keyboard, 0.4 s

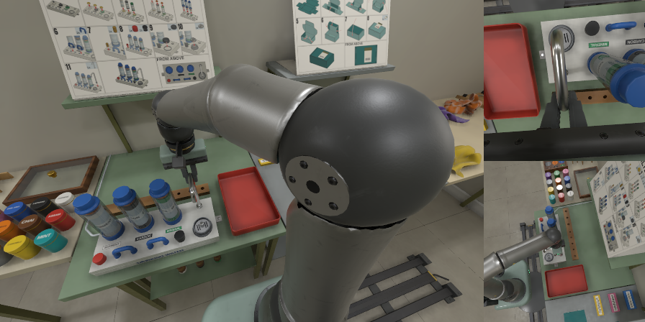R -150 413 362, 0 100 0, -96 0 -29, 11. Base. Camera 602, 0 69 73, 100 0 0

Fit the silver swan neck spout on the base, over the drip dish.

> z15
